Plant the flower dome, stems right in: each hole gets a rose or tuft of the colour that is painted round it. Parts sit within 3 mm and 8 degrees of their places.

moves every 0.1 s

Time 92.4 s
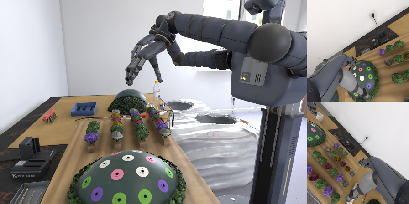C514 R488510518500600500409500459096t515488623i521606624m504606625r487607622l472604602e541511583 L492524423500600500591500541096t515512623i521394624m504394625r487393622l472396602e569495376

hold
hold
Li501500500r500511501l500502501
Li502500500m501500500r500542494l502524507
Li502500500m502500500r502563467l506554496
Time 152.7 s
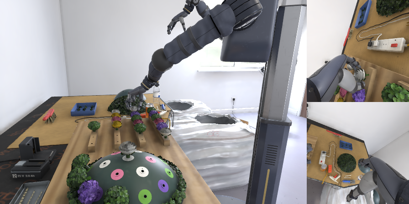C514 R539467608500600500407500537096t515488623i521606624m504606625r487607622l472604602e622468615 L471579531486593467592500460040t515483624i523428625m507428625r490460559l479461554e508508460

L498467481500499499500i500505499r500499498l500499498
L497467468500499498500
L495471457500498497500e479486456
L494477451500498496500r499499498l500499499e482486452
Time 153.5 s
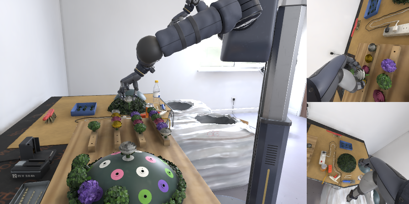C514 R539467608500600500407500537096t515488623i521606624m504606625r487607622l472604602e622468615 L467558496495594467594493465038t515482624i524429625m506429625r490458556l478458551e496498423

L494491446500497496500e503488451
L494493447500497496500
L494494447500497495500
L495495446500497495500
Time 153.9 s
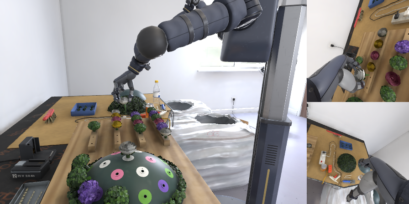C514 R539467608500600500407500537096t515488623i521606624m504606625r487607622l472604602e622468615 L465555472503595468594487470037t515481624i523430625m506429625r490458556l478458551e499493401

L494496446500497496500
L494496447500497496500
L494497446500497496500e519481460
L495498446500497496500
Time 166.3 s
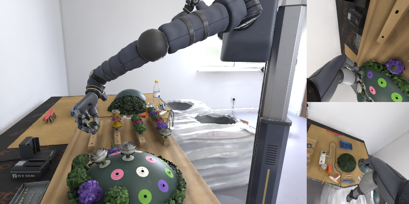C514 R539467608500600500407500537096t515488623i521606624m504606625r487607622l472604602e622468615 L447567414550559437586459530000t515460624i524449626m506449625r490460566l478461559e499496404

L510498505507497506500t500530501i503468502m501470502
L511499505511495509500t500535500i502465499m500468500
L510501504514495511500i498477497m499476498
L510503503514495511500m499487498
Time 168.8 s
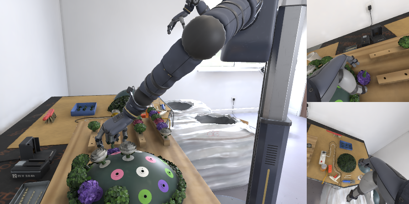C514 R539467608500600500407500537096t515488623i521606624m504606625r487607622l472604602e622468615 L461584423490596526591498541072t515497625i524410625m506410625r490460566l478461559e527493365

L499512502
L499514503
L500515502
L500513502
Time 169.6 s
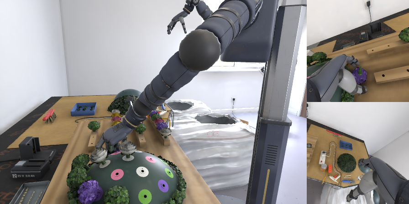C514 R539467608500600500407500537096t515488623i521606624m504606625r487607622l472604602e622468615 L461593425490596526591498541072t515497625i524410625m506410625r490460566l478461559e526499369

hold
Lt500498500i500504500m500503500
Lt500496500i500506500m500505500
Lm500505500
Lt500496500i500506500m500505500
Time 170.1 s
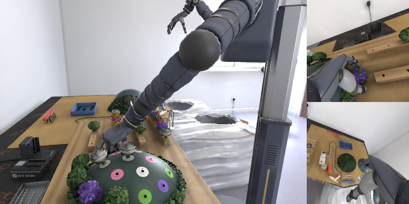C514 R539467608500600500407500537096t515488623i521606624m504606625r487607622l472604602e622468615 L461593425490596526591498541064t515494625i524415625m506414625r490460566l478461559e526499369

Lt500496500i500505500m500505500
Lt500496500i500505500m500505500
Lt500496500i500505500m500505500
Lt500496500i500505500m500505500
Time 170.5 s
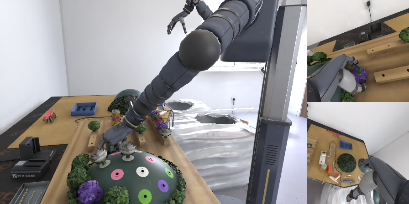C514 R539467608500600500407500537096t515488623i521606624m504606625r487607622l472604602e622468615 L461593425490596526591498541054t515489625i524421625m506420625r490460566l478461559e526499369

Lt500496500i500505500m500505500
Lt500496500i500505500m500505500
Lt500496500i500505500m500505500
Lt500501500i500502500m501500500
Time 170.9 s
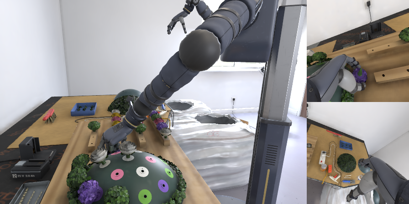C514 R539467608500600500407500537096t515488623i521606624m504606625r487607622l472604602e622468615 L461593425490596526591498541045t515487625i524427625m506425625r490460566l478461559e526499369

Lt500495499m500501499
Lt500490499i499502500m500503499r500499498l501499498
Lt500487498i499504499m500505498r500500497
L500495499i499505499l501500497
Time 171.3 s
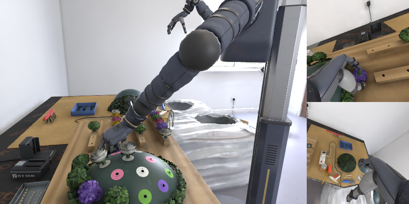C514 R539467608500600500407500537096t515488623i521606624m504606625r487607622l472604602e622468615 L461593425490596526591498541043t515484624i524427626m506425625r490459564l479460558e526499369

L500488498t501489499i499508499m500508499r500500497l501500498
L499482497497502500500r500500497l500500498
L498479497494503500500r500500497l500500498
L495483498490505500500t500489499i500505499m500505499r500500497l500500498
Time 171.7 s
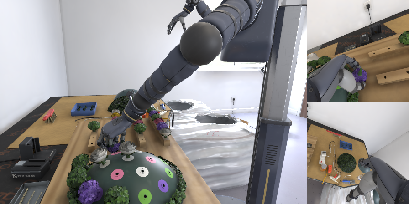C514 R539467608500600500407500537096t515488623i521606624m504606625r487607622l472604602e622468615 L461586424491597522592500539040t515484624i523429625m507428625r490460561l479460555e526495367

L492489500486507500500
L490494501484508499500r500499497l500499498
L489496501484508499500
L490497501484508500500
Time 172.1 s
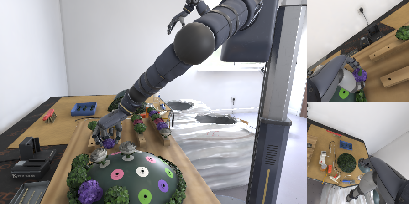C514 R539467608500600500407500537096t515488623i521606624m504606625r487607622l472604602e622468615 L456583423493600501596507528038t515482624i524429625m507428625r490459558l478459553e522496370

L491497501484508500500r500499499l500499498e488503513
L490498500484508500500t501488498i499507499m499507498r500499499
L490499501484508500500
L491500501484508500500r500499499
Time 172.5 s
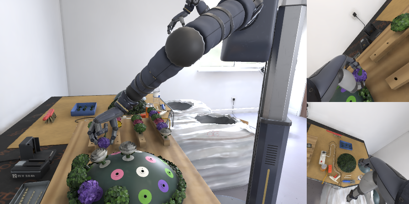C514 R539467608500600500407500537096t515488623i521606624m504606625r487607622l472604602e623468615 L452582422492597477598511513037t515482624i523430625m506429625r490458557l478459551e518498376

L490500501484508500500
L490501500484507500500
L490501501484507500500
L490501501484508500500
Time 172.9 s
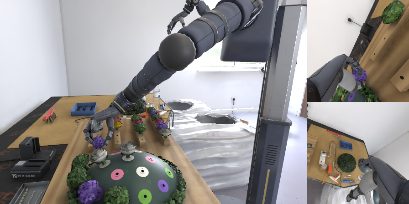C514 R539467608500600500407500537096t515488623i521606624m504606625r487607622l472604602e623468615 L448582422488589456599513499036t515481624i523431625m506429625r490458556l478459551e514501382

L491502501484508500500
L491503500484508500500
L491504500484508500500
L491504500484508500500
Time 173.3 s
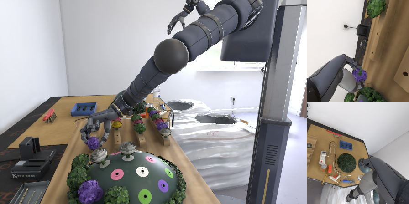C514 R539467608500600500407500537096t515488623i521606624m504606625r487607622l472604602e623468615 L443583421482575437598510484036t515481624i523431625m506429625r490458556l478459551e511504389

L491504501485508500500e492503516
L491506501485508500500
L491507500484508500500
L492509500484508499500
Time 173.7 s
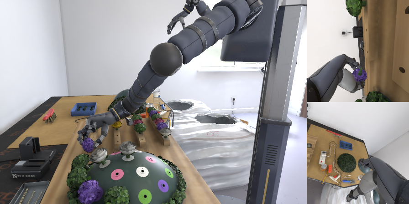C514 R539467608500600500407500537096t515488623i521606624m504606625r487607622l472604602e623468615 L439584421473559423595504470036t515481624i523431625m506429625r490458556l478459551e508506396

L492510500485508499500
L494511500489506500500
L497510499494503500500
L499506499
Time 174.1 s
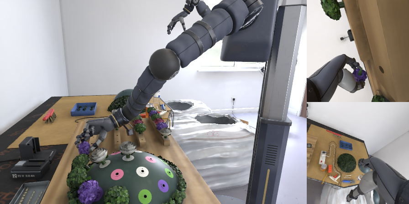C514 R539467608500600500407500537096t515488623i521606624m504606625r487607622l472604602e623468615 L436588420467545417592498462036t515481624i523431625m506430625r490458556l478459551e508510402

hold
hold
L500505500
L500510500
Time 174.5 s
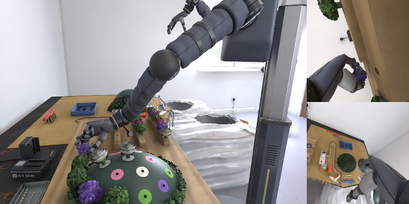C514 R539467608500600500407500537096t515488623i521606624m504606625r487607622l472604602e623468615 L436590420467545417592497462036t515481624i523431625m506430625r490458556l478459551e508511403

L501511500t499489498r499499500
L500508500
L500505500
L500503500
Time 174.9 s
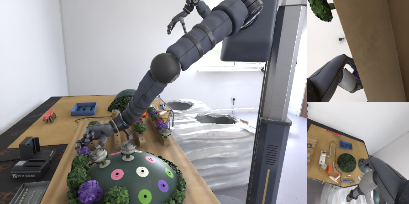C514 R539467608500600500407500537096t515488623i521606624m504606625r487607622l472604602e623468615 L436593420467545417592497462036t514481624i523431625m506429625r489457556l478459551e509513405

hold
hold
Lt501492499i500504499m500504499
Lt500497500i500501500m500501500
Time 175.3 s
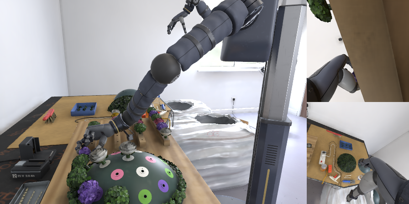C514 R539467608500600500407500537096t515488623i521606624m504606625r487607622l472604602e623468615 L436594420467545417592498462036t514481624i523431625m506429625r489457556l478459551e509513405

Lt500501500i500499500m500499500
Lt500502500i500498500m500498500
Lt500503500i500497500m500497500
Lt500504500i500496500m500496500
Lt501511500i500486500m500488500r500502503l500501504
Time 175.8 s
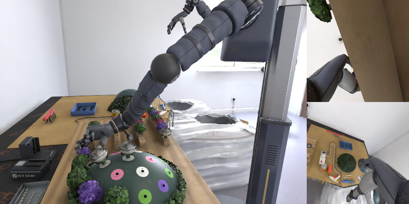C514 R539467608500600500407500537096t515488623i521606624m504606625r487607622l472604602e623468615 L436594420467545417592497462043t513485624i524427626m506426625r489457556l478459551e509513405

Lt501513500i500482500m500484500r500501503l500501503
Lt501509500r500502506l501502505
Lt501504500r500500504l501500503
Lr500500504l500499503
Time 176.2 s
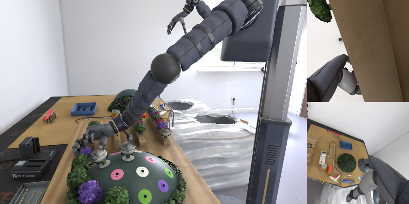C514 R539467608500600500407500537096t515488623i521606624m504606625r487607622l472604602e623468615 L436594420467545417592497462072t514497624i524410626m506410625r490459562l478460556e509513405

Lr500500502l500500503
Lr500500502l500500502
Lr500500502
Ll501501501
L500499500r500501501
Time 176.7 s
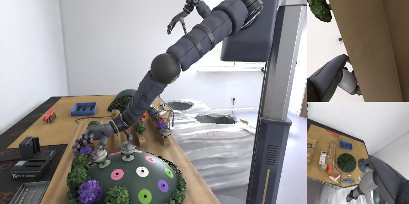C514 R539467608500600500407500537096t515488623i521606624m504606625r487607622l472604602e623468615 L436594420467545417592497462072t515497624i524410626m506410625r490459565l478460559e509513405

L500497500
L500493500
L500488500
L500482499
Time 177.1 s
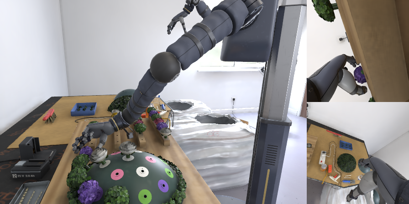C514 R539467608500600500407500537096t515488623i521606624m504606625r487607622l472604602e623468615 L436591420467545417592497462072t515497624i524410626m506410625r490460566l479461559e508511403

L500479499e495486488
L500482499506500498500
L499487499512500495500
L499490498515501493500
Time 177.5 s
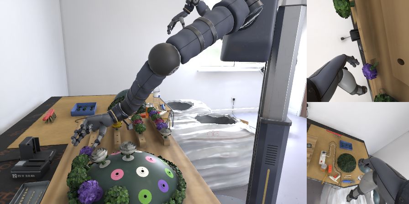C514 R539467608500600500407500537096t515488623i521606624m504606625r487607622l472604602e623468615 L436584420468553422592498461072t515497624i524410626m506410625r490460566l479461559e507505396

L499492498516501493500
L500493497516501493500
L499494497516501493500
L499494497516501493500
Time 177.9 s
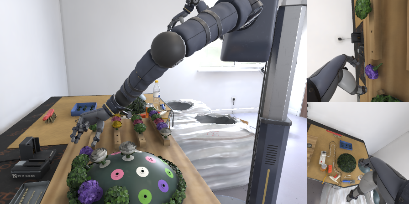C514 R539467608500600500407500537096t515488623i521606624m504606625r487607622l472604602e623468615 L436581420473571435591497459072t515497624i524410626m506410625r490460566l479461559e509498386

L499494497516501493500
L499493497516500493500
L499494497516500493500
L498494496516501493500
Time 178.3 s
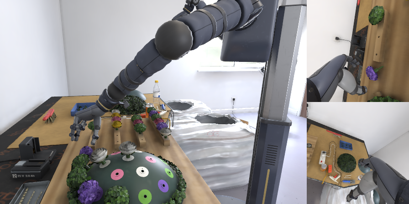C514 R539467608500600500407500537096t515488623i521606624m504606625r487607622l472604602e623468615 L436579419482589458591498458072t515497624i524410626m506410625r490460566l479461559e512493379

L498495495517501493500e503485488
L498495496517501493500
L498495495516501493500
L498497495516501493500
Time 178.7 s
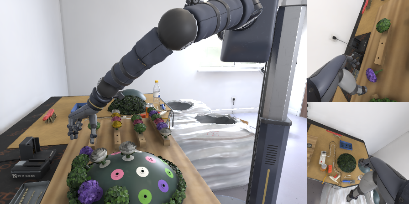C514 R539467608500600500407500537096t515488623i521606624m504606625r487607622l472604602e622469615 L435577419492598481590499456072t515497624i524410626m506410625r490460566l479461559e514487374

L499499494516501492500
L498501495515501493500
L498502496513500494500e502505500
L498504498514500494500e506516501
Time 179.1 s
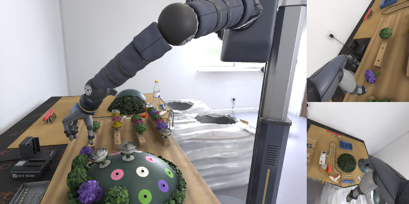C514 R539467608500600500407500537096t515488623i521606624m504606625r487607622l472604602e622469615 L434577417502600503589500455072t515497624i524410626m506410625r490460566l479461559e514485373

L499506498516501493500e508524503
L500506498515501494500e507525505
L501506499512501496500
L500504500508501497500
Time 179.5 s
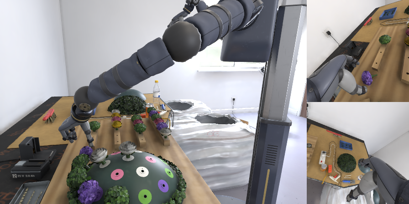C514 R539467608500600500407500537096t515488623i521606624m504606625r487607622l472604602e622468615 L434580417510597524589502454072t515497624i524410626m506410625r490460566l479461559e516495375

L500502501
hold
hold
hold
